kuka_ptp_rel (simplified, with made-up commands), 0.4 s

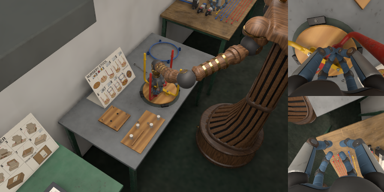R joints 83 87 -83 117 90 -98 98, 540 -486 388, 0 0 -100, 43 -90 0, 40, tips 0 -30 179, 30 0 179, 0 30 179, -29 0 178. L joints 64 81 -119 98 76 -63 -58, 614 416 66, -1 0 -100, 13 99 0, 6, tips 0 13 180, 13 1 180, 0 -12 179, -13 0 180. Torso joints 378. Base. Camera -42 1617 1579, 35 -55 -75, -84 -54 1

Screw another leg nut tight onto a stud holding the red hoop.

R: GRIP(40.0)
L: PTP_REL {A1 1.87, A2 -3.18, A3 2.97, A4 0.35, A5 -3.22, A6 -3.40, A7 40.88}
L: GRIP(3.9)
